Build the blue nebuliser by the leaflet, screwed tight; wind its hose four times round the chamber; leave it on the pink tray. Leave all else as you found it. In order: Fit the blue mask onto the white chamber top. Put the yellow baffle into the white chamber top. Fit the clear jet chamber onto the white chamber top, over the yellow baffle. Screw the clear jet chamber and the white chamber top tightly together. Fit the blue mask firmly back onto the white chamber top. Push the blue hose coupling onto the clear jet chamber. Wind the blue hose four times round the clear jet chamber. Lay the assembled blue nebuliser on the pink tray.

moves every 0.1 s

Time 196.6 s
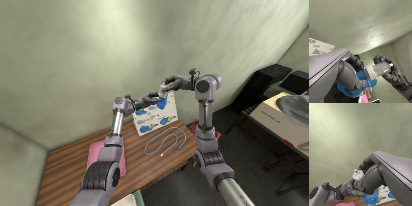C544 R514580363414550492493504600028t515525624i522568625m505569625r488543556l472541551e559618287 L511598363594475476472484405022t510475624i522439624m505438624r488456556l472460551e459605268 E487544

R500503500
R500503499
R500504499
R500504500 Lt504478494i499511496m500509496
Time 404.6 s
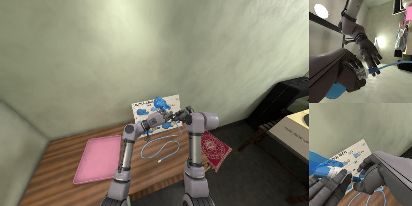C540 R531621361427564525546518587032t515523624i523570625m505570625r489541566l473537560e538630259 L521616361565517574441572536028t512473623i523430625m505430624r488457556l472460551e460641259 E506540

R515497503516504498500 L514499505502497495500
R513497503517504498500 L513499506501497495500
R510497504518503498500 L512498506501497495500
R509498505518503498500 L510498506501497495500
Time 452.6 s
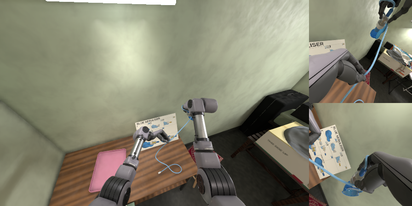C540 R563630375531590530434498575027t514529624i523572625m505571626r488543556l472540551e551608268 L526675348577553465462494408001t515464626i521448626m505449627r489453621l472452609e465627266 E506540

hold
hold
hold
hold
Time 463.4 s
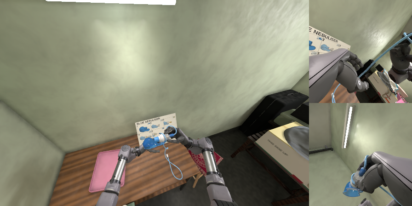C540 R521631327412476460474453584027t513529624i523571625m505572626r488543556l472540551e565635249 L509677337597512481480506402046t515484625i523423625m505423625r487423622l465422609e448648246 E506540

hold
hold
hold
hold
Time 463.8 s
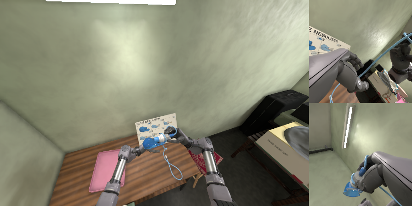C540 R521631327412476460474453584027t513529624i523571625m505572626r488543556l472540551e565635249 L509677337597512481480506402046t515484625i523423625m505423625r487423622l465422609e448648246 E506540

hold
hold
L498500501t500499499m500501500l500501500
L492499502t500503499i500497500m500497500r500497500l499497500
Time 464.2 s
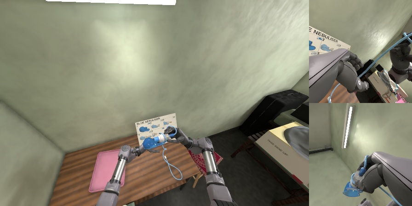C540 R521631327412476460474453584027t513529624i523571625m505572626r488543556l472540551e565635249 L508677337597512481480506402045t515483625i523423625m505423625r487423622l466422609e448648246 E506540

R500497501 L484498503t500506499i501493500m500493500r499493500
R499484503500503500500 L480497504t500510500i501490500m500490500r499490500l498491500
R499470504499506500500 L480497504t500511500i501489500m500489500r499489500l498490500
R500462504499508500500 L480498504499500500500t500511500i501490500m500489500r499489500l498490499
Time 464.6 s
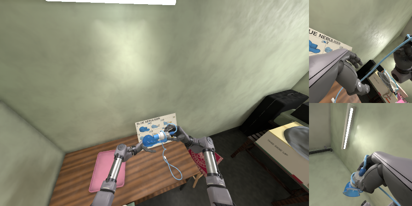C540 R520626329410476463477453585027t513529624i523571625m505572626r488543556l472540551e565638246 L501676338597512481480506402065t515493624i524413625m505413625r486413622l463413609e443648247 E506540

R500460504500508501500 L481499504t500508500i501493500
R500460505500508501500 L483501505497499500500l499497499
R499460506499508501500 L486503506494497500500
R499461505499508501500 L490507506491496500500
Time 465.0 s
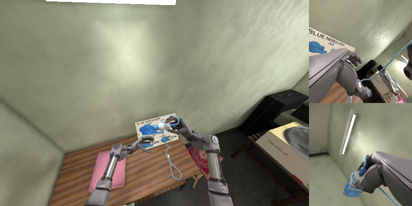C540 R520609331407476473487454588027t513529624i523571625m505572626r488543556l472540551e564642242 L494677340598512482482501402080t515501624i525406625m505406625r485406622l462407608e439647248 E506540

R499461505500509501500 L493511506489495501500
R500461505500509501500 L495512507488494501500
R499461505500508501500 L496513507487493501500
R499460505500508500500 L496513507487493501500
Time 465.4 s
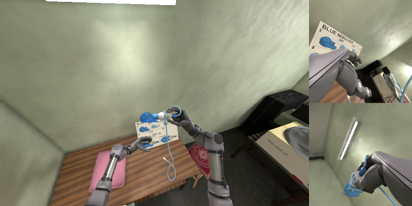C540 R520593333404475485498454589027t513529624i523571625m505572626r488543556l472540551e562643242 L492681343599510488490484402080t515501624i525406625m505406625r485406622l462407607e439647247 E506540

R499460505499508500500 L496513507487494501500
R499462505499508501500 L496513507487494501500
R499463505500508501500 L496512507487494501500
R499476503 L497508505492496501500
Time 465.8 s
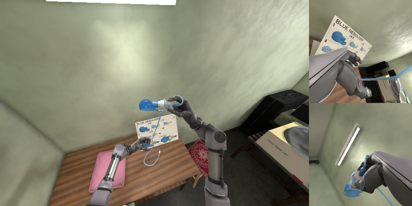C540 R520578336403475495508454589027t513529624i523571625m505572626r488543556l472540551e557641245 L490687346599509495498466406080t515501624i525406625m505406625r485406622l462407607e441647248 E506540

hold
R500500500
hold
hold
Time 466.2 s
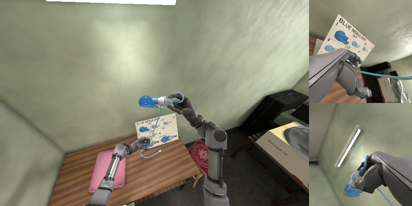C540 R520575336403475497509454588027t513529624i523571625m505572626r488543556l472540551e557640245 L490688347599510496500464407080t515501624i525406625m505406625r485406622l462407607e441647248 E506540

hold
hold
hold
hold
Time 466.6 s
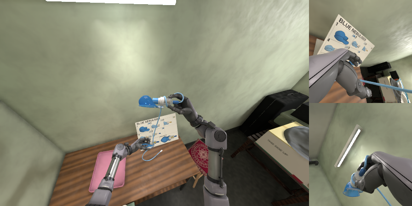C540 R520575336403475497509454588027t513529624i523571625m505572626r488543556l472540551e557640245 L490688347599510496500464407080t515501624i525406625m505406625r485406622l462407607e441647248 E506540

hold
hold
hold
hold
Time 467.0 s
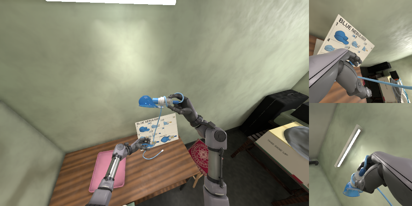C540 R520575336403475497509454588027t513529624i523571625m505572626r488543556l472540551e557640245 L490688347599510496500464407080t515501624i525406625m505406625r485406622l462407607e441647248 E506540

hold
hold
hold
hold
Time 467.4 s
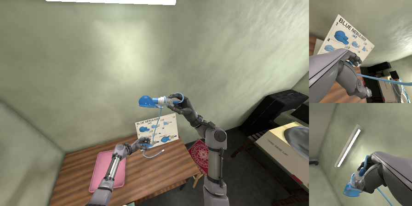C540 R520575336403475497509454588027t513529624i523571625m505572626r488543556l472540551e557640245 L490688347599510496500464407080t515501624i525406625m505406625r485406622l462407607e441647248 E506540

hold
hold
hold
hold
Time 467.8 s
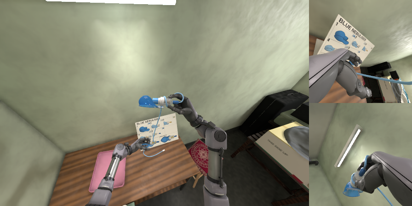C540 R520575336403475497509454588027t513529624i523571625m505572626r488543556l472540551e557640245 L490688347599510496500464407080t515501624i525406625m505406625r485406622l462407607e441647248 E506540

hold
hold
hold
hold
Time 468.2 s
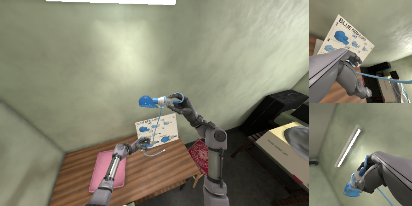C540 R520575336403475497509454588027t513529624i523571625m505572626r488543556l472540551e557640245 L490688347599510496500464407080t515501624i525406625m505406625r485406622l462407607e441647248 E506540

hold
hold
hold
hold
